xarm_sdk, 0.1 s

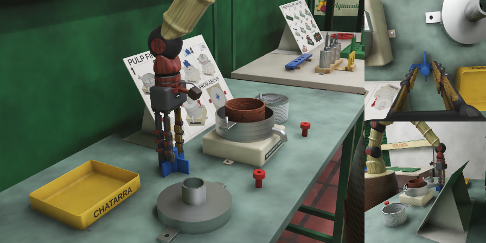R 626 -58 62, 0 -1 -100, 29 96 -1, 43. Base. Camera 311 825 510, 29 -88 -37, -96 -29 -5
arm.set_servo_cartesian([626.3, -58.4, 62.4, -179.6, 0.0, 162.9])
arm.set_gripper_position(280)
base.move(0.0, 0.0, 0.0)

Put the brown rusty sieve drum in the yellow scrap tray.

arm.set_servo_cartesian([626.5, -58.0, 68.6, -179.6, 0.1, 162.9])
base.move(0.1, 0.1, 0.0)
